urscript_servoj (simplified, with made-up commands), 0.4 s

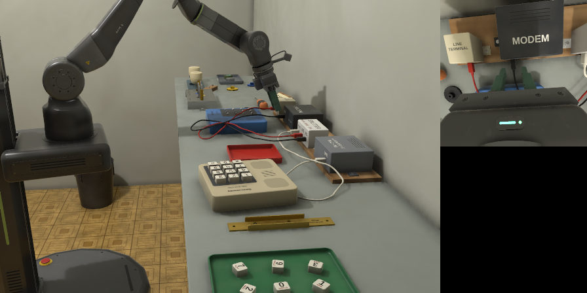R joints 0 51 69 -7 40 17, 731 -85 873, 34 -8 -94, -22 -98 0, 33. Torso joints 413. Base. Camera 75 -1427 1242, 30 89 -33, 95 -32 0
servoj([0.0053, 0.8920, 1.2079, -0.1201, 0.6909, 0.2932])
rq_move(179)
set_torso([0.413])
set_base([0.000, 0.000, 0.0000])

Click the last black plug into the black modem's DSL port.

servoj([-0.0136, 0.7088, 1.3126, -0.1186, 0.7738, 0.3034])
rq_move(161)
